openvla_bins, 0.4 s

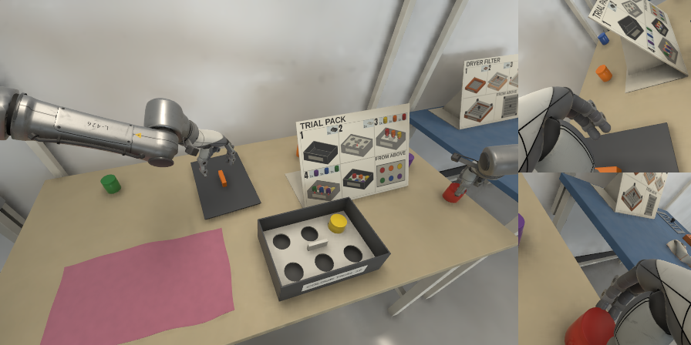R 684 53 817, 0 72 69, 69 -51 52, 39, tips 14 24 134, 26 80 135, 7 79 135, -11 43 67. L -123 -17 721, 0 72 70, -69 51 -52, 68, tips 12 -9 134, 26 -93 136, 6 -93 136, -11 -43 72. Base. Head -1 44. Camera 665, 0 -72 -69

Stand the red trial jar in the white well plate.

127 122 123 128 128 128 59 128 128 128 128 128 128 127 129 128 128 129 125 128 128 128 128 128 128 167 128 128 128 128 128 128 128 128 128 128 128 128 128 128 128 128 128
